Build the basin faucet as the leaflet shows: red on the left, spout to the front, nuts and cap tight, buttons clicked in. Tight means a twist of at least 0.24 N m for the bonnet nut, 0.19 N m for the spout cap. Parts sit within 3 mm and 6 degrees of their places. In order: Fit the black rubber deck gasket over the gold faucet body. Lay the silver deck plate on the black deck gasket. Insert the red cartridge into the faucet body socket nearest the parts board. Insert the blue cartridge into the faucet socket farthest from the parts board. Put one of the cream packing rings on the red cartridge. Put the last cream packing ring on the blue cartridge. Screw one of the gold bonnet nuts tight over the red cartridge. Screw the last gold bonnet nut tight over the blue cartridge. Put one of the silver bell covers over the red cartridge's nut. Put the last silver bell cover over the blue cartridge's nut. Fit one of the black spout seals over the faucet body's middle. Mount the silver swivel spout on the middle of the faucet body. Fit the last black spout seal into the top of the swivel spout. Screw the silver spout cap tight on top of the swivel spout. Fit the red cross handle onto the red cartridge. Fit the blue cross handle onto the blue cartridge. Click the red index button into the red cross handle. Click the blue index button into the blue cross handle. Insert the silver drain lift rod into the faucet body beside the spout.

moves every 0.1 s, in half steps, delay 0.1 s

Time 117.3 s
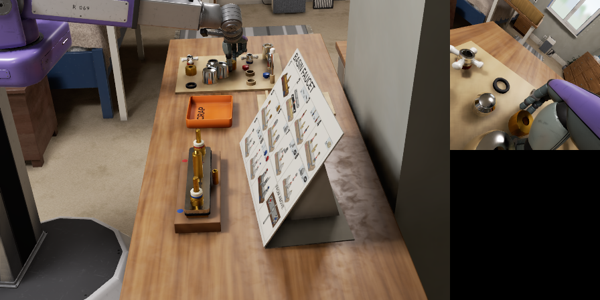C532 R496697705500600501509499600047t515517622i524578623m506578623r492531578l482533571e473642670

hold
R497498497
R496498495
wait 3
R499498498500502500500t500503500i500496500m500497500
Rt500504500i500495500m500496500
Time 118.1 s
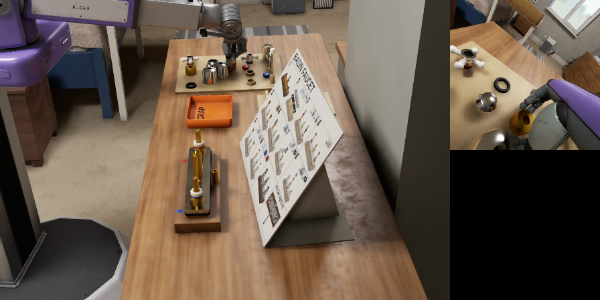C532 R496697705500600501509499600046t515517622i524578623m506578623r492531578l482533571e473642670

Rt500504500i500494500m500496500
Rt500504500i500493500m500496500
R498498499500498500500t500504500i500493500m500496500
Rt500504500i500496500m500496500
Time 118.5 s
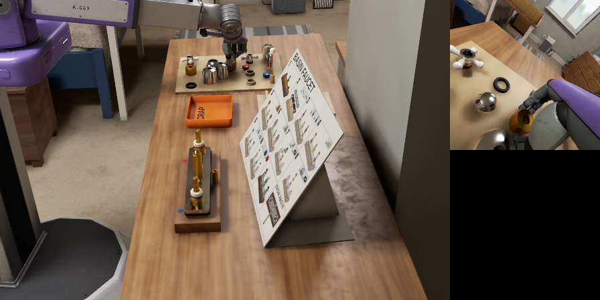C532 R496697704500600501510499599037t515521622i524571623m506574623r492531578l482533571e473642670

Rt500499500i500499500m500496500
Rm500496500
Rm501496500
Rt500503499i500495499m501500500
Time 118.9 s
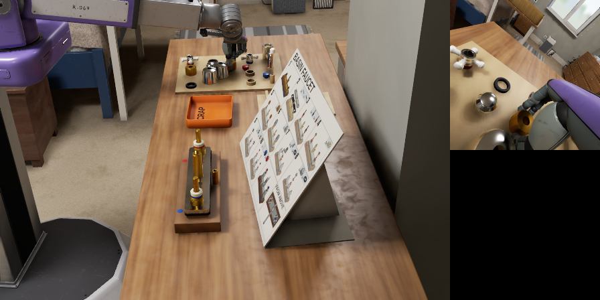C532 R496697705500600501509499600034t515520622i524569623m506569623r492531578l482533571e473642670

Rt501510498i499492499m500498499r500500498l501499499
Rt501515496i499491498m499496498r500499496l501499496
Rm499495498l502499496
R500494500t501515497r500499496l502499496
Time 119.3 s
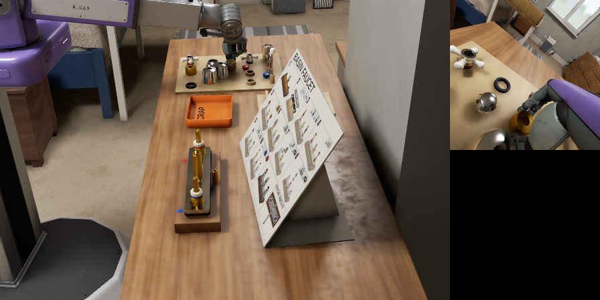C532 R496697704500600501509499600031t515522622i524567623m506568622r492531576l482532568e473642670

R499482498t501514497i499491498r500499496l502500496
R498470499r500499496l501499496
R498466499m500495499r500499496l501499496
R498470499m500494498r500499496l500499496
